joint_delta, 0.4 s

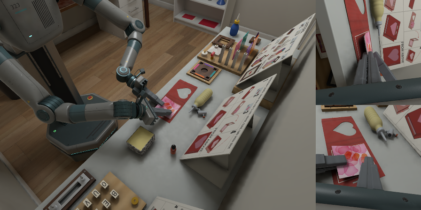R joints 40 4 -28 69 -128 56 -38, 796 53 20, 45 69 -57, 84 -55 1, 0. L joints 47 28 -83 99 -24 -65 1, 735 83 19, 95 -9 -30, 30 -3 95, 1. Torso joints 696. Base. Camera 1051 -450 778, -33 53 -78, 86 51 -2

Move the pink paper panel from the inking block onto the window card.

R501500498493499501498500 L501500501499501501500499 B500500500
